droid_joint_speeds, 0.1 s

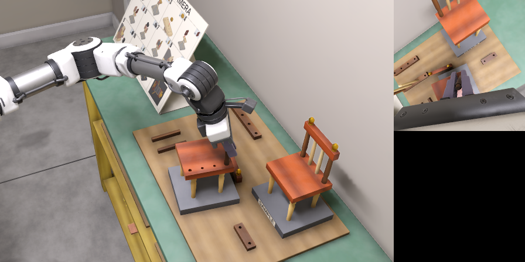R joints -22 88 73 92 -73 -91 -44, 820 -236 190, 34 -14 -93, -38 -93 0, 10. Torso joints 615. Base. Camera 397 -910 1020, 32 64 -70, 91 -42 2

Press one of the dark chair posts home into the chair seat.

[0.02, 0.01, 0.00, -0.03, -0.03, -0.03, 0.02, 0.77, 0.002, 0.000, 0.000, 0.00]
